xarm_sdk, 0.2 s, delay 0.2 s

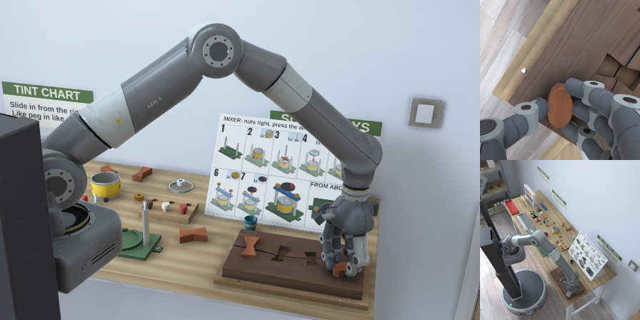R 474 -481 67, -1 1 -100, 68 74 0, 27, tips 0 -26 175, 30 14 178, 0 25 178, -30 14 178. Base. Camera -691 -768 833, 82 40 -40, 45 -89 3
arm.set_servo_cartesian([473.5, -480.6, 67.2, 179.9, -0.9, 137.5])
arm.set_gripper_position(153)
arm.move_thumb(0.0, -26.1, 175.5)
arm.move_index(30.3, 14.1, 178.2)
arm.move_middle(0.0, 24.7, 178.0)
arm.move_ring(-30.3, 13.7, 177.9)
base.move(0.0, 0.0, 0.0)

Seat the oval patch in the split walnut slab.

arm.set_servo_cartesian([473.7, -480.9, 63.5, 179.9, -0.9, 137.5])
arm.set_gripper_position(72)
arm.move_thumb(0.0, -18.1, 173.5)
arm.move_index(30.3, 8.1, 176.2)
arm.move_middle(0.0, 19.7, 177.0)
arm.move_ring(-30.3, 10.7, 176.9)
base.move(-0.1, 0.0, 0.0)
